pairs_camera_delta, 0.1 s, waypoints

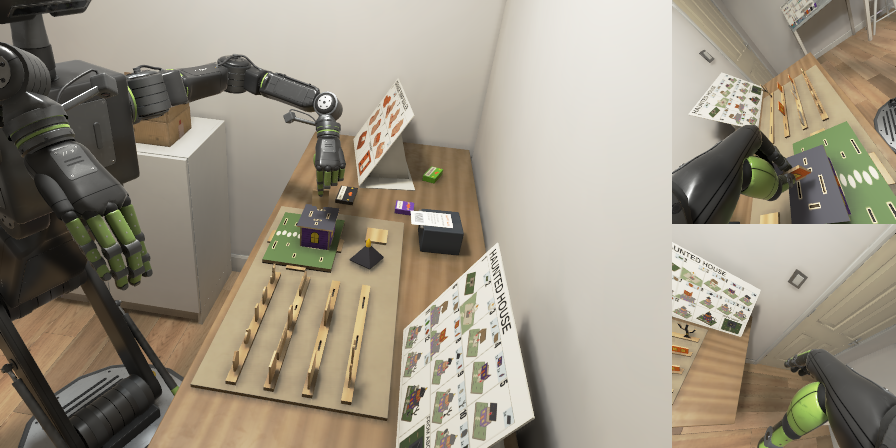R -277 34 639, -7 85 52, 83 34 -45, 96, tips 15 -12 123, 21 106 124, 4 106 125, -13 107 122, -28 104 102. L -39 -86 1373, -7 88 47, -9 -48 87, 0, tips 15 -36 125, 17 -51 125, 6 -44 69, -10 -40 61, -21 -40 56. Base. Camera 806, 7 -85 -52

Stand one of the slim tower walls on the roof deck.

R: position x=+0 y=+0 z=+0 rotation rx=+0.0 ry=+0.1 rz=-0.1 | L: position x=+4 y=-10 z=+30 rotation rx=+0.0 ry=+3.9 rz=+2.6 thumb thumb_x=+1 thumb_y=-7 thumb_z=-2 index index_x=+1 index_y=+1 index_z=-1 middle middle_x=+0 middle_y=+0 middle_z=+0 ring ring_x=+0 ring_y=+0 ring_z=+0 little little_x=+0 little_y=+0 little_z=+0 | base forward=+0 left=+0 turn_left=+0.0
